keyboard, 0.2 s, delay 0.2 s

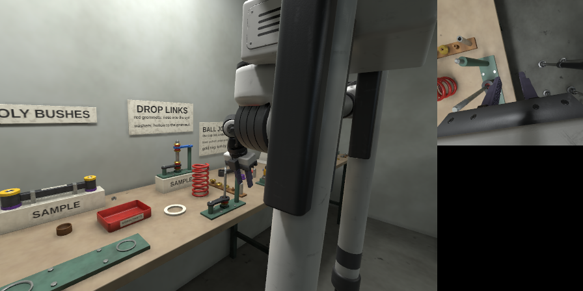R 102 248 726, 25 94 24, 70 0 -72, 38. Base. Camera 1119, 0 15 99, 100 -2 0

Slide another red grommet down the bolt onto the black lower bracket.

B -6 -30 0.0
